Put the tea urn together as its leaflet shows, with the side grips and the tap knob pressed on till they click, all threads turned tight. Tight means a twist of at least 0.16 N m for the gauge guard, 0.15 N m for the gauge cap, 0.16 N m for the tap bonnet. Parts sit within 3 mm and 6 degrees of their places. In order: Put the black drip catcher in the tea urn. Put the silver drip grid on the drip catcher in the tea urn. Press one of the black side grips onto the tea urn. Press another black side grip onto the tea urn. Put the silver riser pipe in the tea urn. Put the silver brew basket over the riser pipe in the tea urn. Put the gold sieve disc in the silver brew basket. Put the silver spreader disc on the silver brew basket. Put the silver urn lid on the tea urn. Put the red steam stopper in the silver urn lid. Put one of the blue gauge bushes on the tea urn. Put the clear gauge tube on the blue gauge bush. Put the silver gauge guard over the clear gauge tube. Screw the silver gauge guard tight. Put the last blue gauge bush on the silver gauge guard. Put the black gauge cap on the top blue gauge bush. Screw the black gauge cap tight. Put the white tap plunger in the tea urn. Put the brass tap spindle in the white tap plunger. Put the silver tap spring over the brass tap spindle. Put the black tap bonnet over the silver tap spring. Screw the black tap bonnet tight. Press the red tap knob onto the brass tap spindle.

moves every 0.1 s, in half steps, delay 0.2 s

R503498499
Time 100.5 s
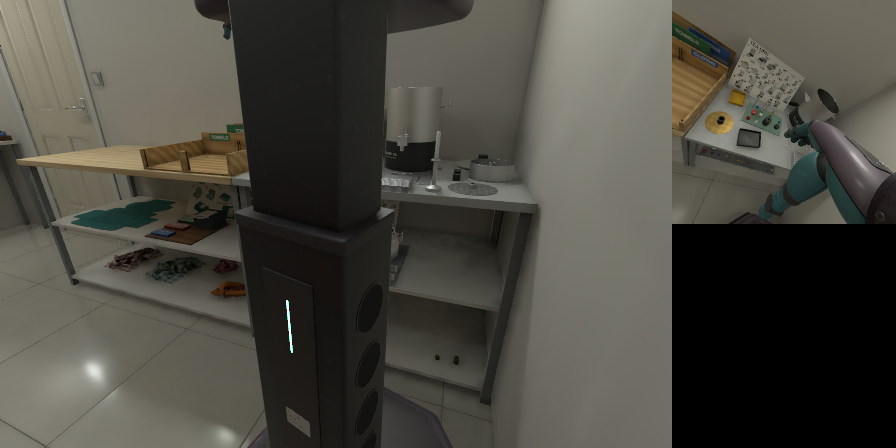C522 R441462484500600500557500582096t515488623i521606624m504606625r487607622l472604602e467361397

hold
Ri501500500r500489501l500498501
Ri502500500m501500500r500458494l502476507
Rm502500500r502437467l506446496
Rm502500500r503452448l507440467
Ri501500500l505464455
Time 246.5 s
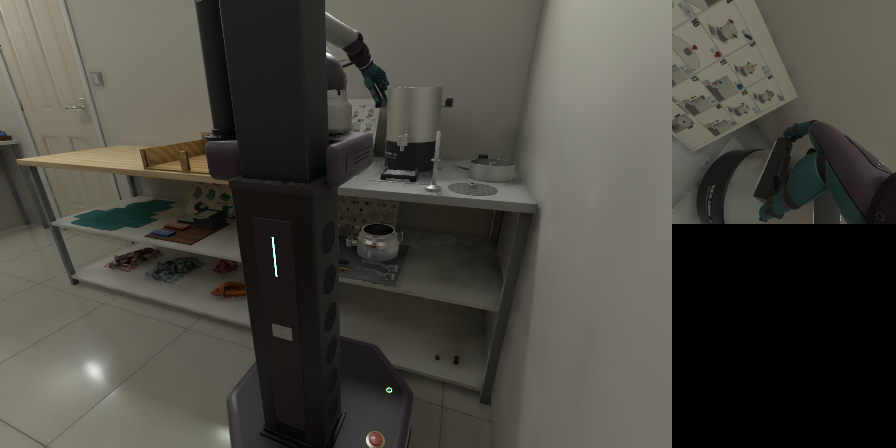C522 R543502582543589484535500594096t515488623i524606624m506606625r490540566l479539560e463439493

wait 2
R501490496
R501474496
R501458496
R501452498
R501460498
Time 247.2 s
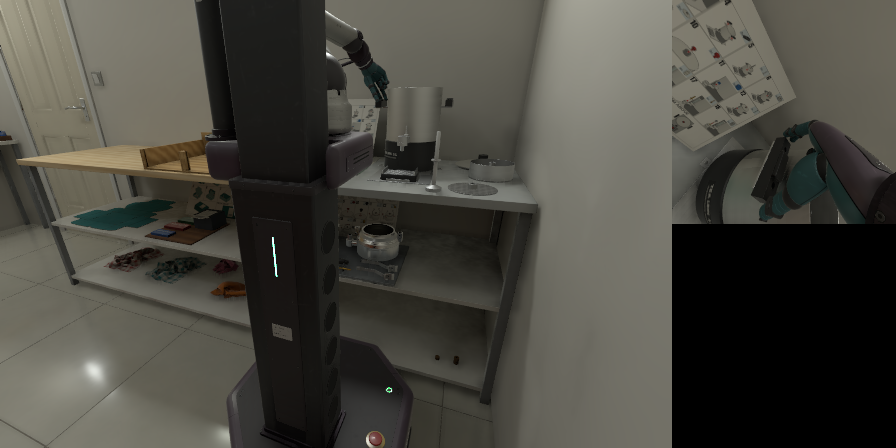C522 R543500582543589484535500594096t515488623i523606624m506606625r490540566l479539560e463439492

R501476496
hold
hold
hold
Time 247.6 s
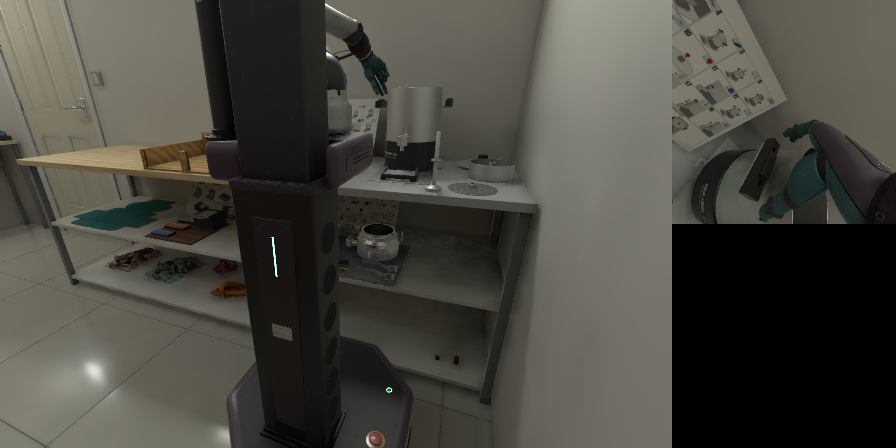C522 R543494582543589484535500594096t515488623i523606624m506606625r490540566l479539560e464437491

hold
hold
hold
hold
hold
R501498496
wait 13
R501494496t500502501i500498501m500498500
R501478496501498503500t500517501i500485501m500487500
R502458494501494504500i500489501
R506430483503490510500t500512500i500490499m500488500e524462473
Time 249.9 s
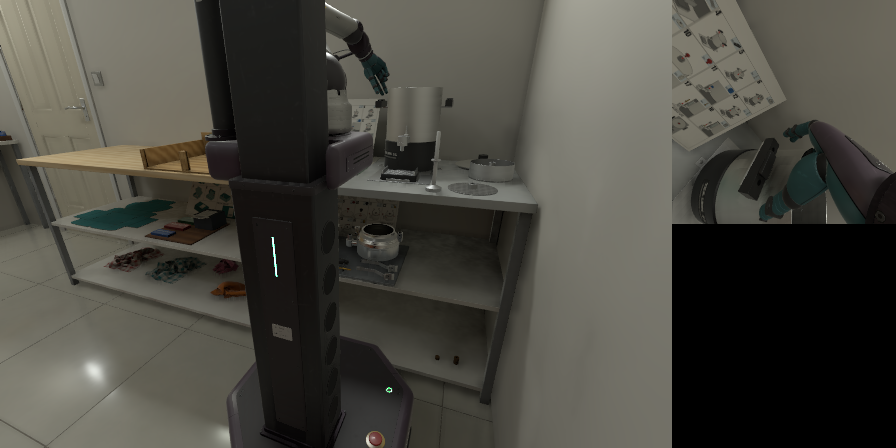C522 R543494582543589484535500594096t515488623i523605624m506606625r490540566l479539560e464436491

R513412464504488512500t500512500i500490500m500488500
R524416430504486514500t500515500i500488500m500488500
R534436397503484516500t500515500i500488500m500488500
R540462374503482516500t500511500i500489500m500488500
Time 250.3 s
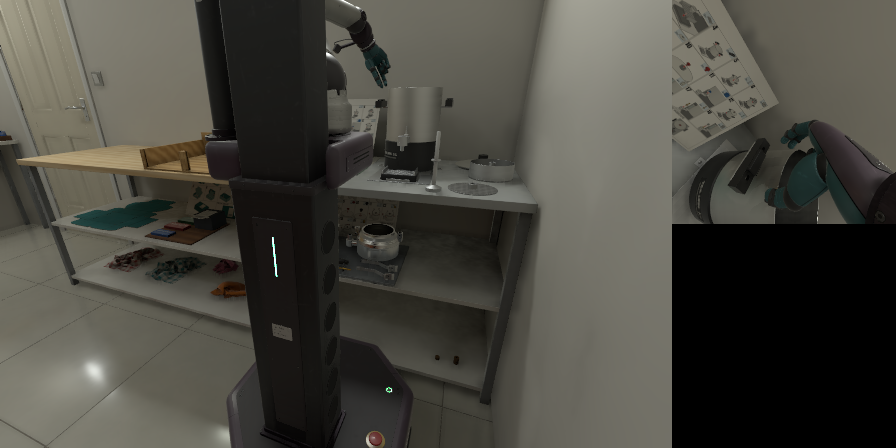C522 R543485580540591487531500595067t515507624i523589625m506589625r490540566l479539560e467431487

R541478364503482516500t500509500i500488500m500488500
R540490361504484514500t501500500i500495500m500495500
R541496360502486513500t501509498i500495499m500495499r500500499l500500499
R541498360502486513500t500503500i500495500m500496500r499500500l500501500
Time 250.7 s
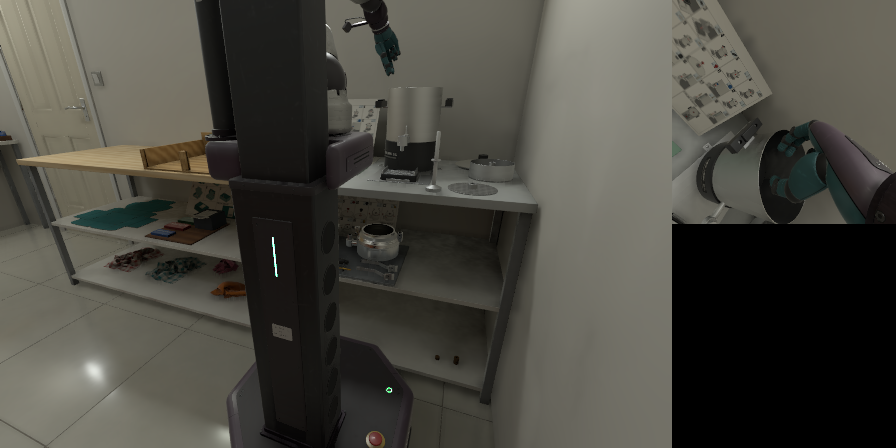C522 R549477562533594492521501598034t515524625i523573626m506572625r490540566l479539560e475417470

R543500358501484515500t501511497i500493498m500494498r500500499l500500499
R542504360501484515500t500499501i500498501m500498501r500500501l500500501
R542512362501484515500t501509498i500496499m500496499r500500499l501500499
R541524364501484515500t499495501i500502501m500502501r500500501l501500500
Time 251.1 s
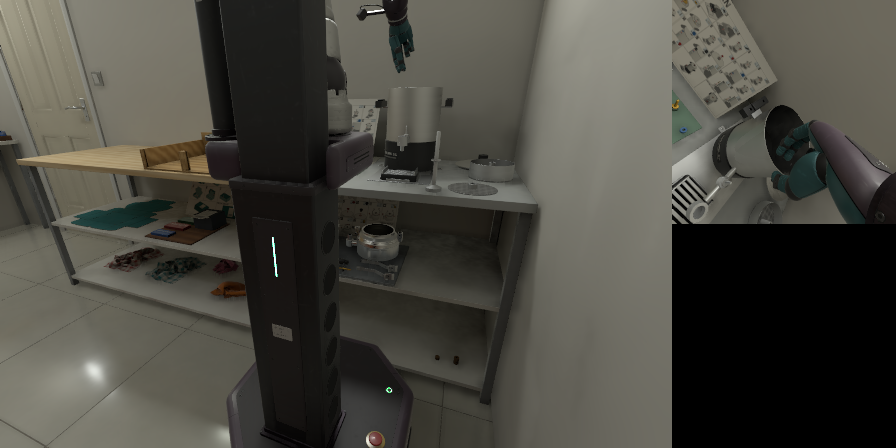C522 R556476540526596496513501599021t515530623i523566625m506566624r490540566l478539559e484408450

R540536366501484515500t499496501i500501500m500501500
R538552373501484515500m500502501l500500501
R535566381501484515500e510504527
R534580389499484515500t500499500
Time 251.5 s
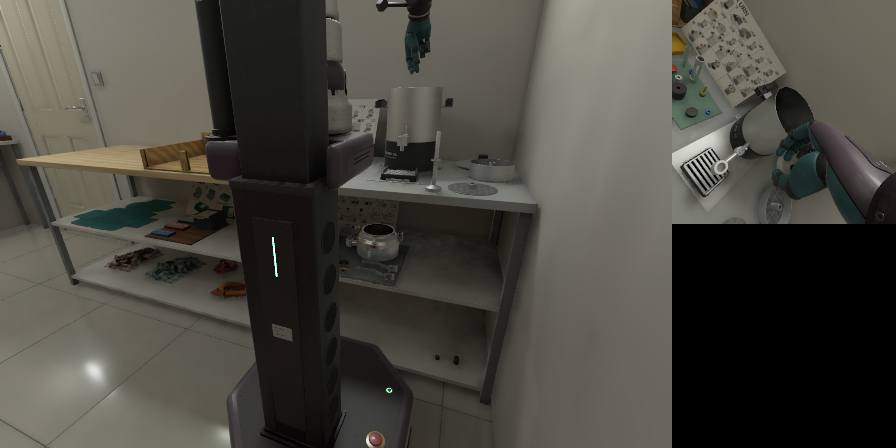C522 R562480518518598499504501600021t515530624i523566625m506566625r490540566l479539559e490405437

R532590397499484515500
R530598402499484515500
R530602407499486515500
R528602414500486513500
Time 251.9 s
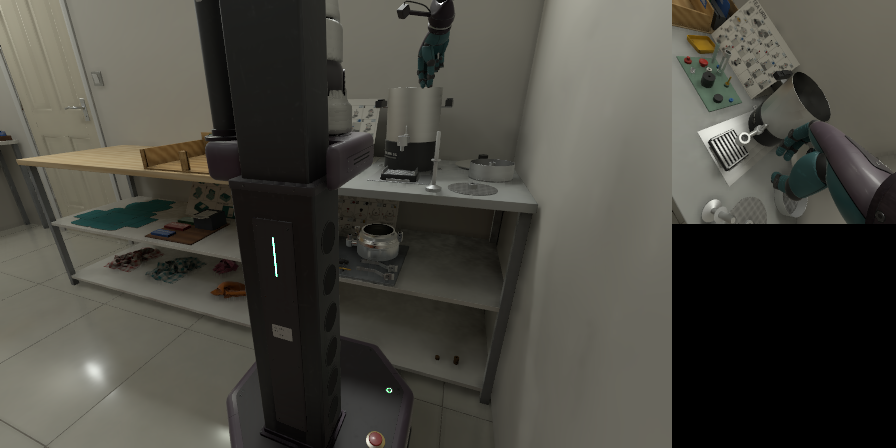C522 R568492499510600500495501600023t515528624i523566625m506566625r490540566l479539560e492406444

R524596424500488511500
R517578446499492508500e570534560
R509560469
R503536486499498502500
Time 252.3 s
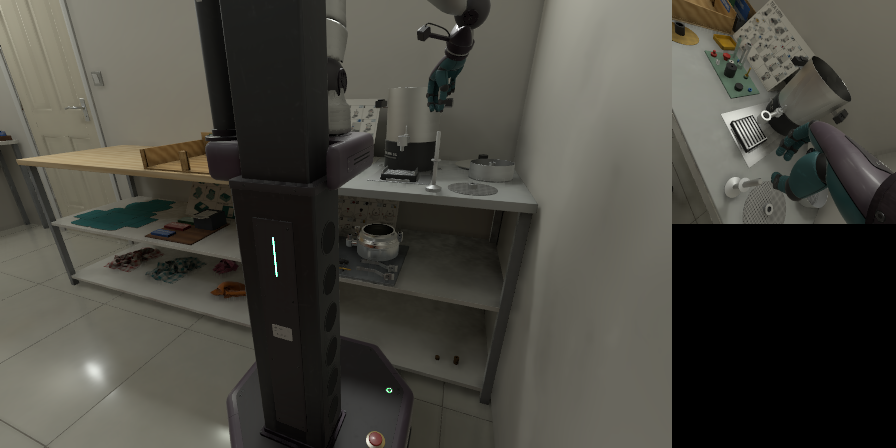C522 R572509485502600500487500599024t515528624i523566625m506566625r490540566l479539560e504411459

hold
hold
hold
hold
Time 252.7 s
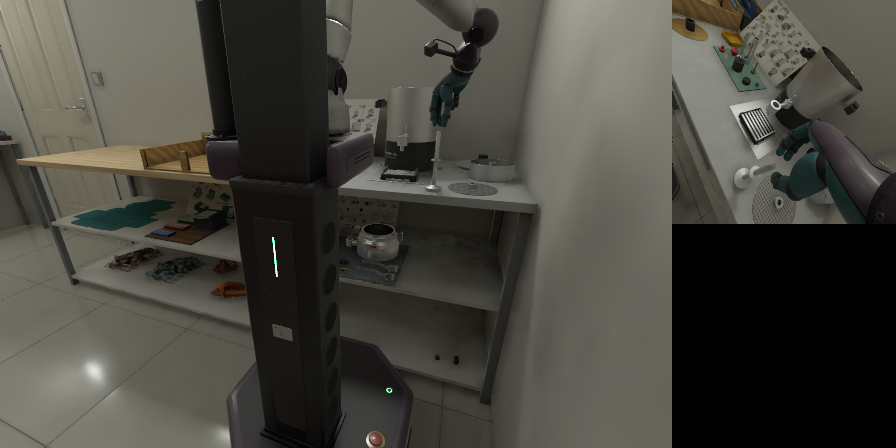C522 R573517482500600500485500599024t515528624i523566625m506566625r490540566l479539560e510414464

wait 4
R498498499
hold
R496500499
hold
hold
hold
R501510498
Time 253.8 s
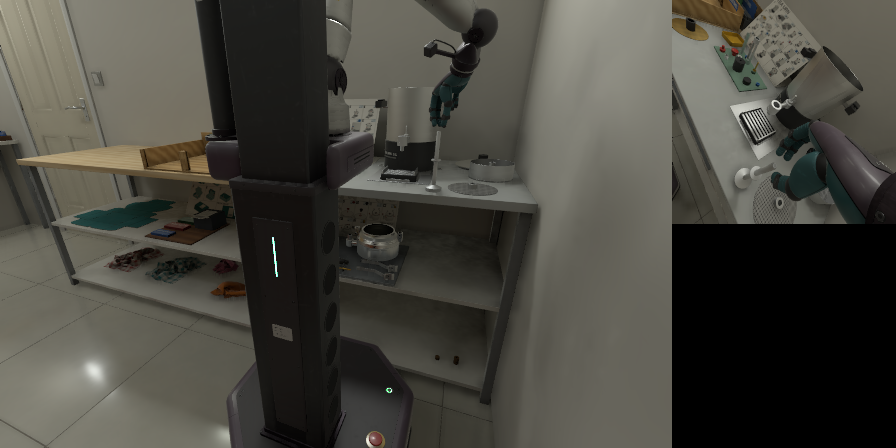C522 R573517482500600500485500599024t515528624i523566625m506566625r490540566l479539560e510414464

R499522497
R499538497
R499546497t500505500i500496500m500495500
R499544497
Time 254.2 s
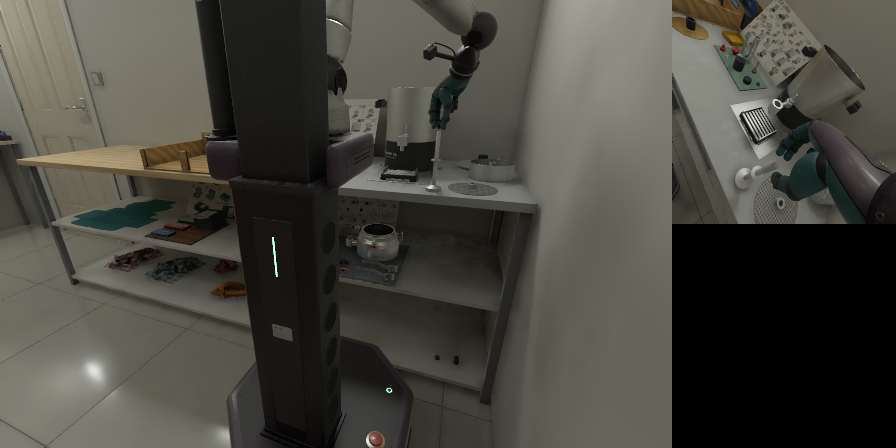C522 R573519482500600500485500599024t515528624i523566625m506566625r490540566l479539560e511415465

R499534497i500496500m500495500
R499520497t500504500i500496500m500495500
Rt500504500i500496500m500495500
Rt500504500i500495500m500495500
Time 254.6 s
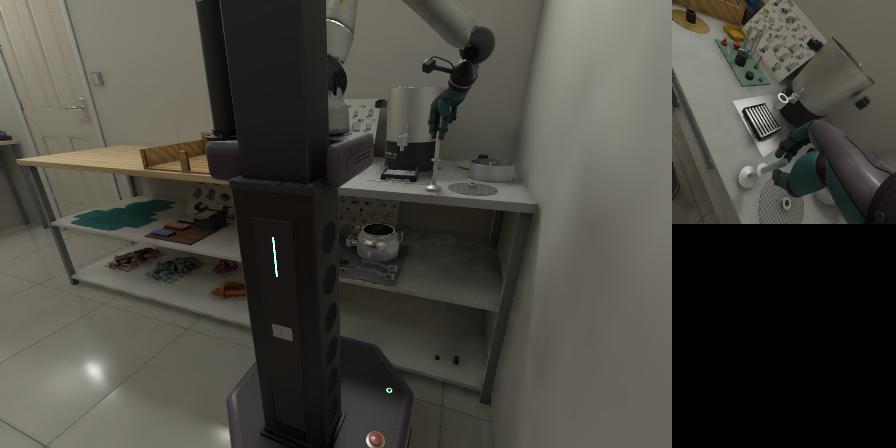C522 R573526482500600500485500599014t515532624i523561625m506561625r490540566l479539560e515417467

Rt500504500i500495500m500495500
Rt500500501i500495500m500499500
Rt500503499i500499499m500498499
Rt501510496i499497498m500495497r500500498l500500498
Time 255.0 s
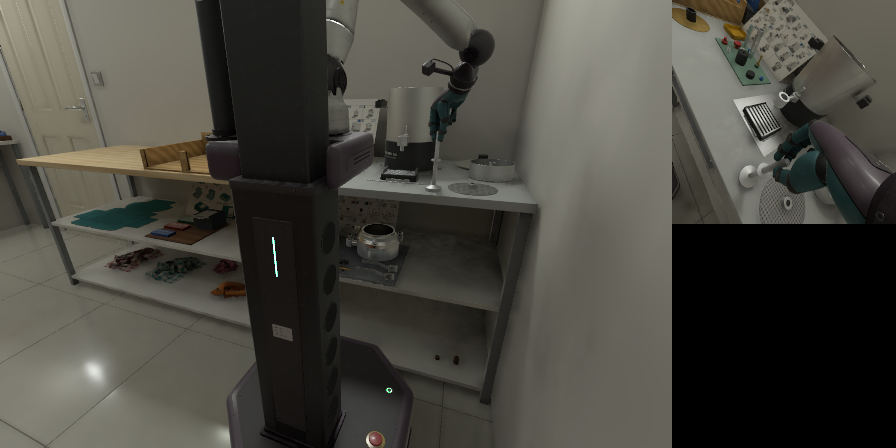C522 R573526482500600500485500599006t515535625i524556626m506556626r490540566l479539560e516418468

Rt502516494i499495498m500493497r500500497l501500497
Rt501512496i499495498m499494497r500500497
Rm499494497r500500497l501501497
Rr500500497
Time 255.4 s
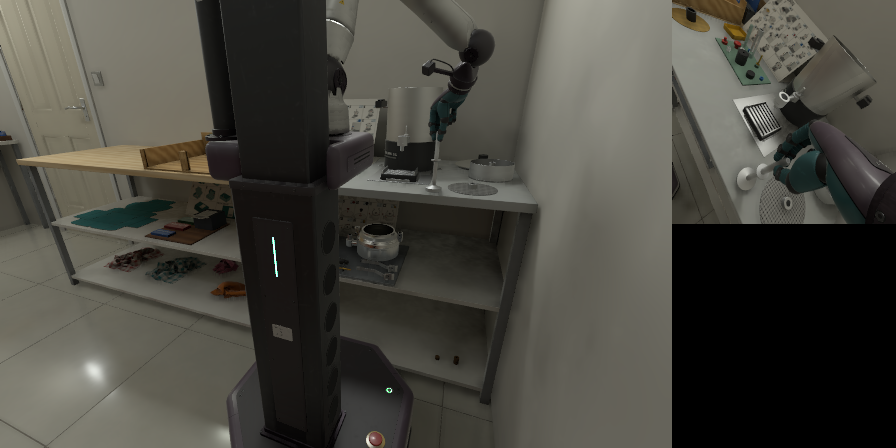C522 R573527482500600500485500599003t516537624i524556625m507555625r490540564l479539557e516418468

Rr500500497l500500498
R499488497i498494498r500500497l500500498
R499470497
R499440504m500496498r500501497l500501498e465480479
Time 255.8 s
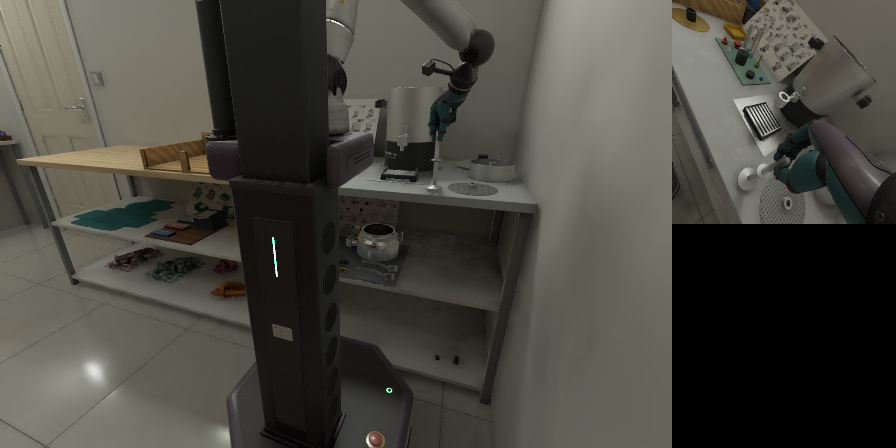C522 R573526482500600500485500599002t516538624i524556625m506554625r490540561l479540555e516418468

R499410510500504500500e446470466
R500386519500506500500t500511496l500501498
R500372525500510500500t500513495i499492497m500495497r500501499
R500364530500510500500t501514495m500494497l500501499
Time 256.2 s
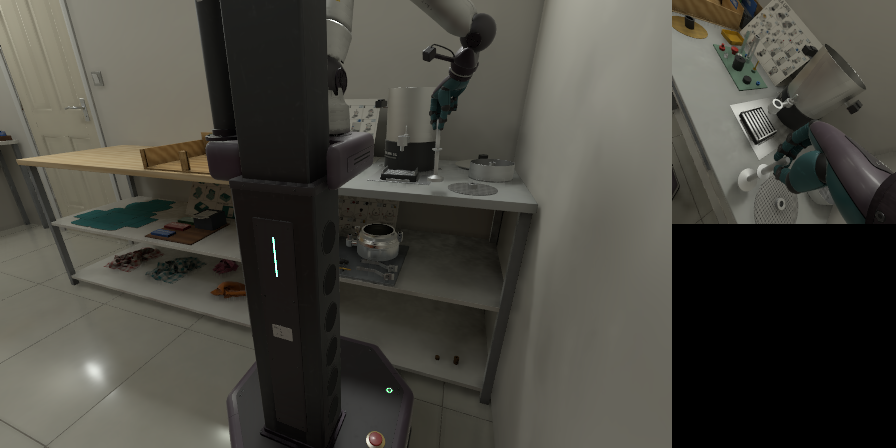C522 R573516483500600500486500599002t516538624i524556625m506554625r490541558l479541552e511415465

R500362530500512500500t501514495i498491497r499501499
R500360532502512501500m500493497r499501499e448476435
R500360530502512501500r500501499e457482441
R500360532502510501500e467486448
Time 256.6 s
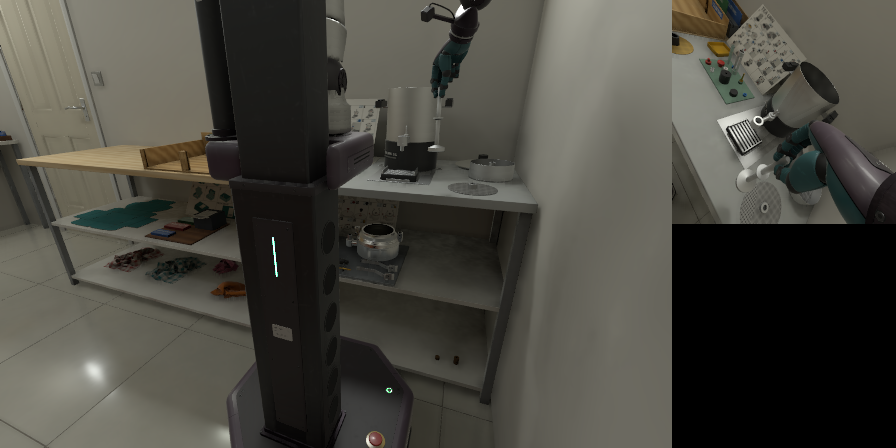C522 R573495488500600500492500600001t515539623i524556625m506554625r490542556l478542551e500409454

R500360532500510500500e475490455
R500360532500510500500e483494464
R500360532500512500500e488496479
R499362534502512501500e494500494
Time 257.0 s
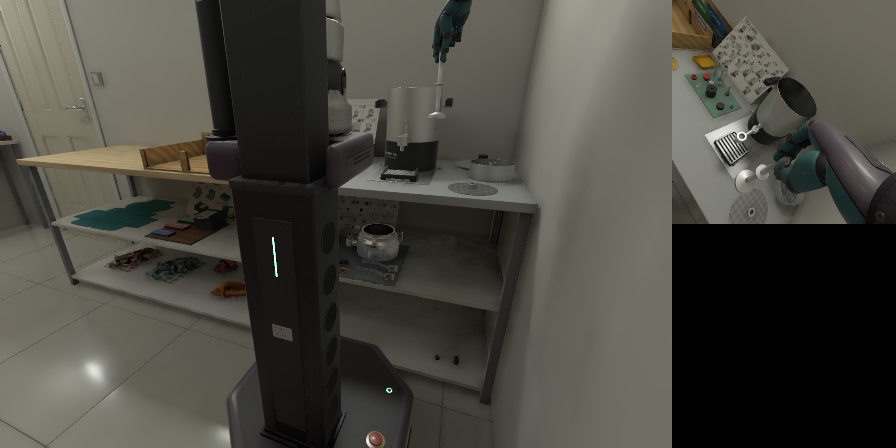C522 R573472493500600500498500600001t515538624i524556625m506554625r490542556l478542551e494406445

R499364538502512501500e500502513
R501370547502512501500e505506534
R499376563500512500500
R501394583500512500500
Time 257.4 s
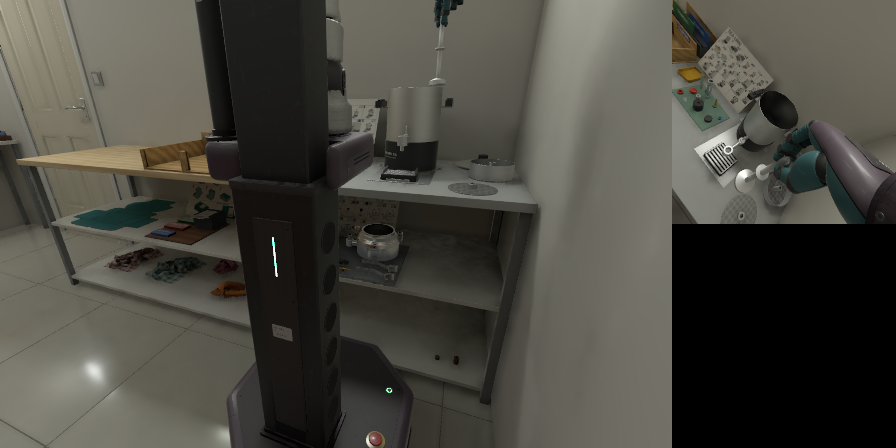C522 R573449499500600501504499600001t515538624i524556625m506554625r490542556l478542551e493406443

R500414604500514500500
R501440619502514501500
R501464630502512501500
R502490634502512501500e531538587
